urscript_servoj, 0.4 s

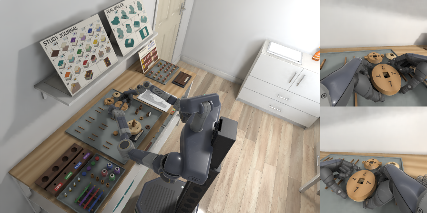R joints 66 58 -64 61 95 -60 -2, 595 -372 22, 11 69 -72, 99 -15 0, 59, tips 15 -3 124, 15 97 126, 6 43 74, -10 41 66, -22 39 59. L joints -21 73 -80 33 70 -26 62, 609 -293 22, -11 -68 -72, -99 16 0, 59, tips 15 4 125, 15 -97 126, 6 -44 75, -10 -40 66, -22 -39 60. Torso joints 475. Base. Camera 106 822 1321, 12 -70 -70, -94 -31 15
servoj([1.1594, 1.0125, -1.1151, 1.0643, 1.6582, -1.0435, -0.0284]) # right
rq_move(100) # right
set_thumb([0.015, -0.003, 0.124]) # right
set_index([0.015, 0.097, 0.126]) # right
set_middle([0.006, 0.043, 0.074]) # right
set_ring([-0.010, 0.041, 0.066]) # right
set_little([-0.022, 0.039, 0.059]) # right
servoj([-0.3598, 1.2744, -1.3993, 0.5683, 1.2140, -0.4517, 1.0742]) # left
rq_move(99) # left
set_thumb([0.015, 0.004, 0.125]) # left
set_index([0.015, -0.097, 0.126]) # left
set_middle([0.006, -0.044, 0.075]) # left
set_ring([-0.010, -0.040, 0.066]) # left
set_little([-0.022, -0.039, 0.060]) # left
set_torso([0.475])
set_base([0.000, 0.000, 0.0000])

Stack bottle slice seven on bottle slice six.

rq_move(136) # right
set_thumb([0.015, 0.008, 0.124]) # right
set_index([0.015, 0.086, 0.126]) # right
set_middle([0.006, 0.043, 0.075]) # right
set_little([-0.022, 0.040, 0.059]) # right
servoj([-0.3553, 1.2757, -1.4003, 0.5763, 1.2076, -0.4551, 1.0812]) # left
rq_move(133) # left
set_thumb([0.015, -0.006, 0.125]) # left
set_index([0.015, -0.086, 0.126]) # left
set_little([-0.021, -0.039, 0.060]) # left
set_base([0.000, 0.000, 0.0004])
